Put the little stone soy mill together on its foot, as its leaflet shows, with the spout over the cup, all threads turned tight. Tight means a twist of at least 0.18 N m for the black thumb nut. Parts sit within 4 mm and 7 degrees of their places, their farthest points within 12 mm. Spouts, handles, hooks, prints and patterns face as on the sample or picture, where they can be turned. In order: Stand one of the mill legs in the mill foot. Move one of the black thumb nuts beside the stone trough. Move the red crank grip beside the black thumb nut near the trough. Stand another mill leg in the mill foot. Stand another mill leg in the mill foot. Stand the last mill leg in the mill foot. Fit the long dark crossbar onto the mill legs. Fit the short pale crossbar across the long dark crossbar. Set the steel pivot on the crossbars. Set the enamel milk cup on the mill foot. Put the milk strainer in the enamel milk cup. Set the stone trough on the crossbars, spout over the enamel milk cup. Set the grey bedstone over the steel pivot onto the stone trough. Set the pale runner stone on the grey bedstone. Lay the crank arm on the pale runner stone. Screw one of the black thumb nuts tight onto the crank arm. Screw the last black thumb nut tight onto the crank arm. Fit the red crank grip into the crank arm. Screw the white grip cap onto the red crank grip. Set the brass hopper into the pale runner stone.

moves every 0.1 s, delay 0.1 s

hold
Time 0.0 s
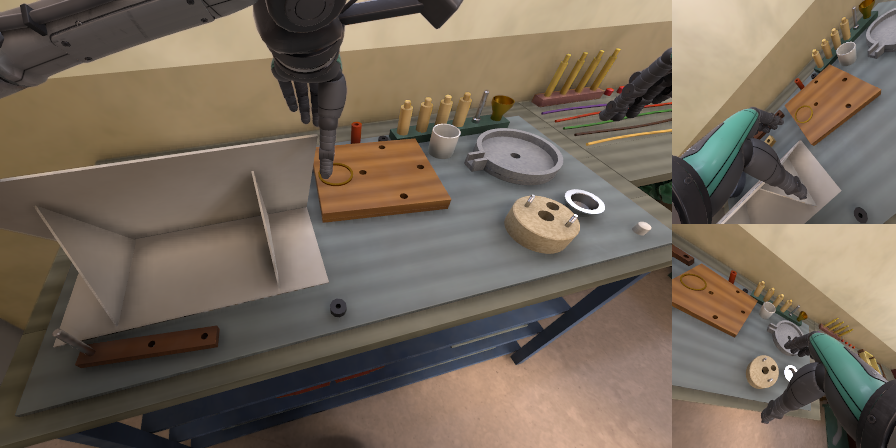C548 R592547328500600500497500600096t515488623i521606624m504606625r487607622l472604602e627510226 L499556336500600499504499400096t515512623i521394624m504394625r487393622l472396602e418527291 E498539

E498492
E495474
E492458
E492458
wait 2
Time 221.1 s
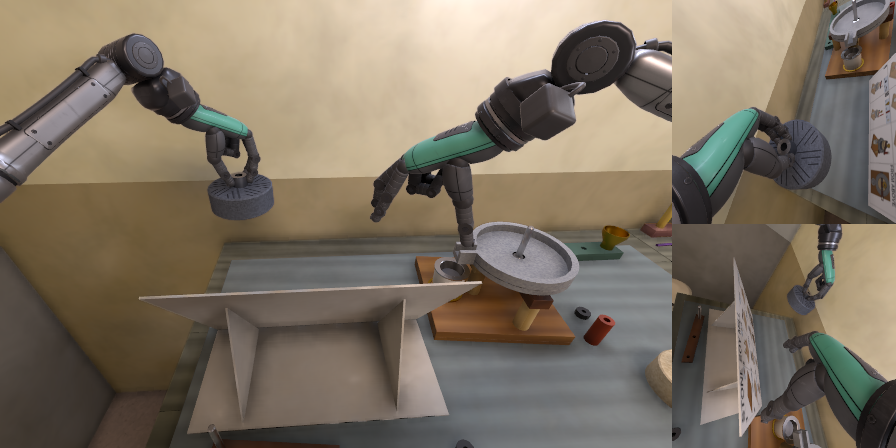C534 R530555332500600499415500552096t516488623i524606624m507606626r490540566l479539559e616534274 L458561375500600500428500431017t515466624i524434625m505436625r490457556l478458551e413542287 E496529

hold
L501495497
hold
hold
hold
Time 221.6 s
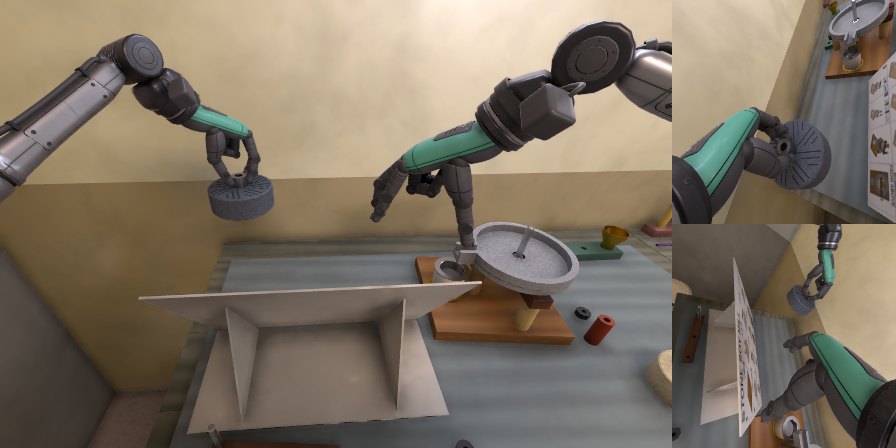C534 R530555332500600499415500552096t516488623i524606624m507606626r490540566l479539559e616534274 L458561375500600500428500431017t515466624i524434625m505436625r490457556l478458551e413543287 E496529

B500499500
B499495500
B499489500
R502499498500500500500 B498483500
B497477500
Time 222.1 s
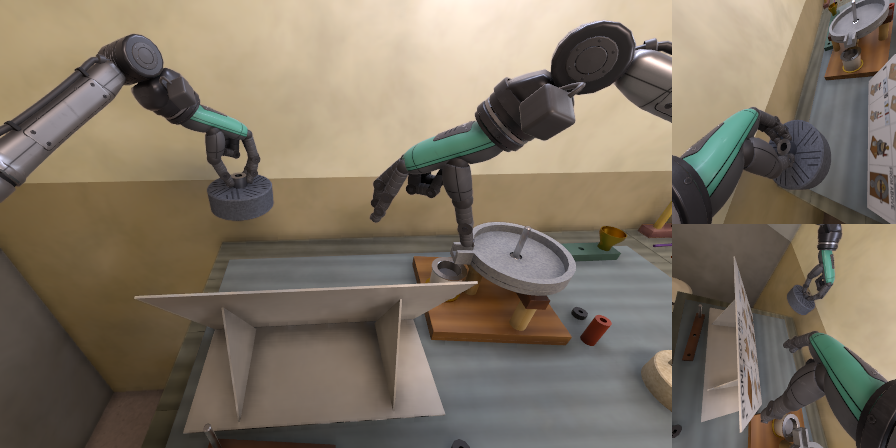C534 R531555332500600499415500552096t516488623i524606624m507606626r490540566l479539559e617534274 L458561375500600500428500431017t515466624i524434625m505436625r490457556l478458551e414543286 E496529

B496472500
R503499498 B496467500
B495463500
B495458500
B494454500
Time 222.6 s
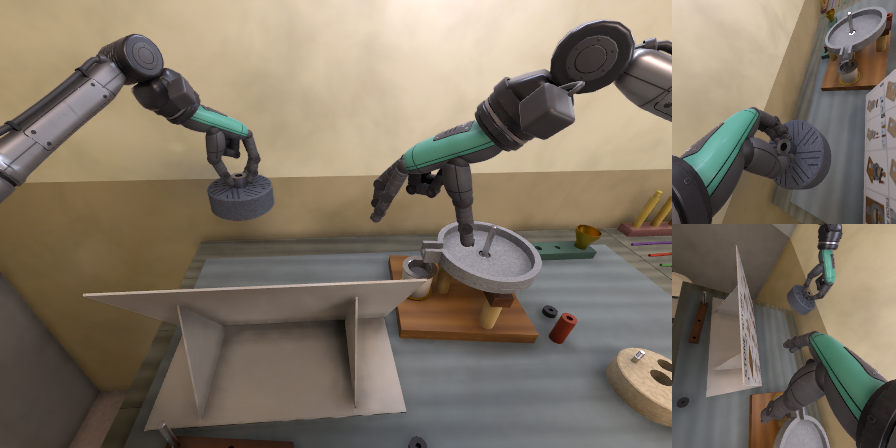C534 R530555332500600499415501552096t516488623i524606624m507606626r490540566l479539559e614534274 L458561375500600500428500431017t515466624i524434625m505436625r490457556l478458551e411543287 E496529

B494450500
B493447500
B493444500
B493442500
B493440500
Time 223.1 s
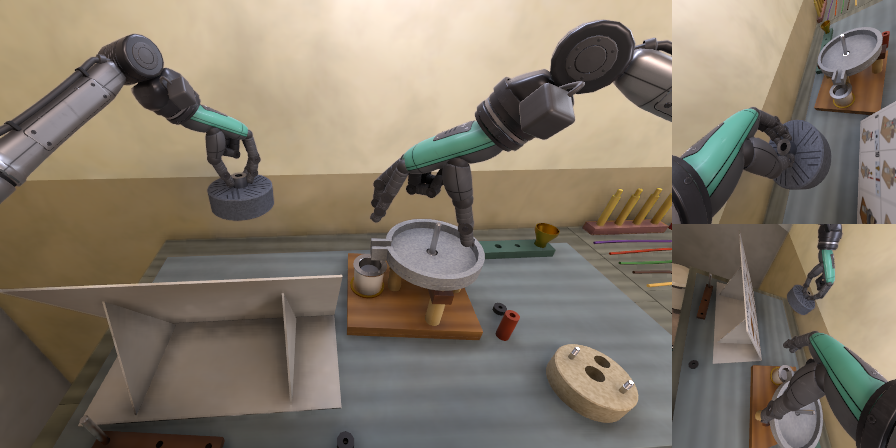C534 R530555332500600499415501552096t516488623i524606624m507606626r490540566l479539559e616534274 L458561375500600500428500431017t515466624i524434625m505436625r490457556l478458551e413543287 E496529

B492439500
B492439500
B492439500
B493439500
B493440500
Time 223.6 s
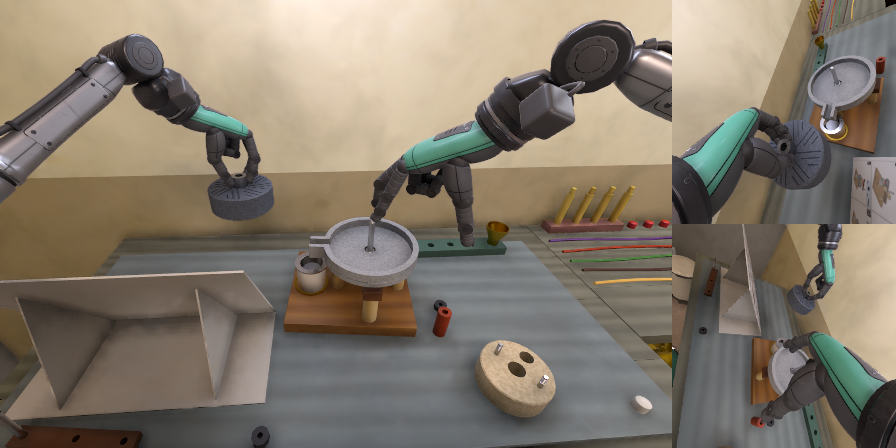C534 R530555332500600499415500552096t516488623i524606624m507606626r490540566l479539559e616534274 L458561375500600500428500431017t515466624i524434625m505436625r490457556l478458551e413543287 E496529

B493442500
B493444500
B493446500
B493450500
B494454500
